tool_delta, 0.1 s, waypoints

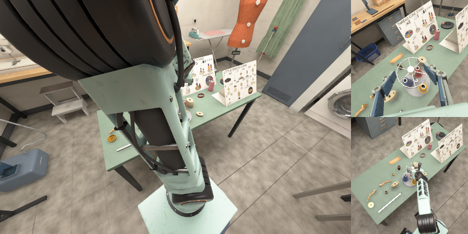R 30 378 612, 2 72 69, 100 1 -3, 89. Base. Camera 705, 0 74 67, 100 0 0

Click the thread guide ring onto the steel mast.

R499500471500501501504 B500500500
